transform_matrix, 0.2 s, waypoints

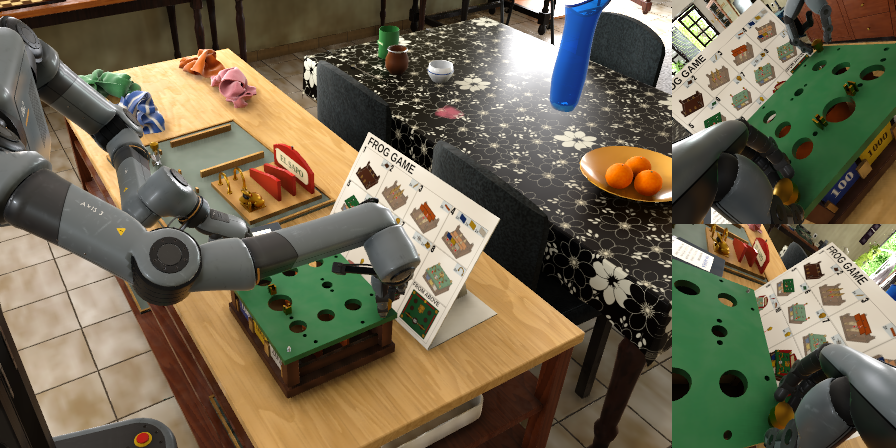R 681 -246 132, -1 0 -100, 44 90 0, 27, tips 17 25 123, 26 69 124, 6 68 125, -13 40 66. L 428 -55 131, 1 0 -100, -100 -1 -1, 26, tips 17 -25 123, 25 -68 125, 6 -68 125, -13 -40 66. Base. Camera 326 -1125 983, 23 78 -58, 96 -29 -1
right matrix: -0.898 0.439 -0.007 0.681 0.439 0.899 -0.001 -0.246 0.006 -0.004 -1.000 0.132; gripper: 0.027; thumb: 0.017 0.025 0.123; index: 0.026 0.069 0.124; middle: 0.006 0.068 0.125; ring: -0.013 0.040 0.066
left matrix: 0.005 -1.000 0.007 0.428 -1.000 -0.005 0.000 -0.055 0.000 -0.007 -1.000 0.131; gripper: 0.026; thumb: 0.017 -0.025 0.123; index: 0.025 -0.068 0.125; middle: 0.006 -0.068 0.125; ring: -0.013 -0.040 0.066
base: 0.000 0.000 0.000

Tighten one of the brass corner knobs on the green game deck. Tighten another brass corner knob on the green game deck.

right matrix: -0.898 0.439 -0.007 0.681 0.439 0.898 -0.001 -0.246 0.006 -0.004 -1.000 0.132; gripper: 0.021; thumb: 0.017 0.028 0.123; index: 0.026 0.066 0.124; middle: 0.006 0.063 0.125
left gripper: 0.020; thumb: 0.017 -0.028 0.123; index: 0.025 -0.063 0.125; middle: 0.006 -0.063 0.125
